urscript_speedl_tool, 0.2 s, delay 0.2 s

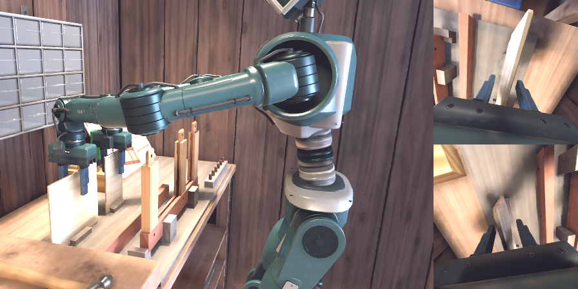R -312 371 1095, 0 100 0, 98 0 -21, 45. L -356 361 891, 0 100 0, -98 0 21, 45. Base. Camera 1279, 1 24 97, 100 -5 0

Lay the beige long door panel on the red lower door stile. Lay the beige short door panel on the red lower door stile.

speedl(in_tool([0.000, 0.000, 0.000, 0.00, 0.00, 0.00]), a=5) # right
rq_move(151) # right
speedl(in_tool([-0.001, 0.000, 0.009, 0.00, 0.00, 0.00]), a=5) # left
rq_move(152) # left
set_base([0.000, 0.000, 0.00])
